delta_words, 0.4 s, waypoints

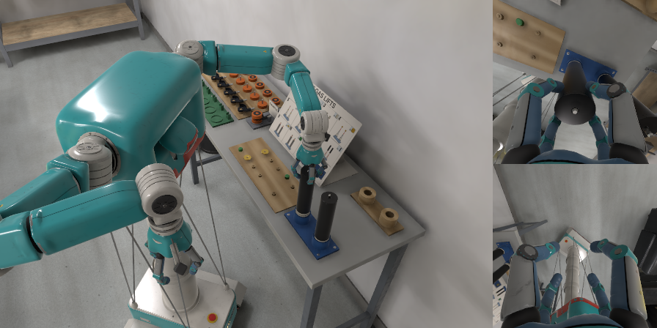R -148 684 450, 0 100 0, -92 0 39, 62, tips 0 -38 123, 38 0 123, 0 38 123, -38 0 123. L 194 893 922, 1 100 0, 100 -1 6, 45, tips 0 30 123, 30 0 122, 0 -28 123, -28 0 122. Base. Camera 1120, -1 67 74, 100 1 0

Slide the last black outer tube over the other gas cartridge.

R left 1 tipaway 0 close 1t500500500i500500500m500501500r500500500 L left 1 down 9 away 1 tipaway 0 close 15t500480492i474505488m504521492r521506491 B500500500
